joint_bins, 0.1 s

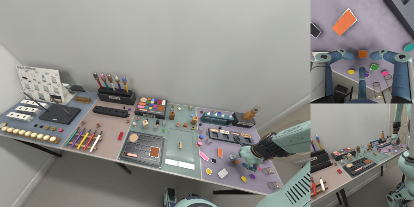R joints 36 28 127 13 20 33, 290 -228 37, 0 0 -100, 15 -99 0, 42, tips 0 -29 133, 25 15 132, -25 15 133. Torso joints 284. Base. Camera 49 224 713, 65 12 -75, 18 -98 0

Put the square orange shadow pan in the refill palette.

128 133 127 131 124 125 75 128 128 128 128 128 128 128 128 128 128 128 128 128
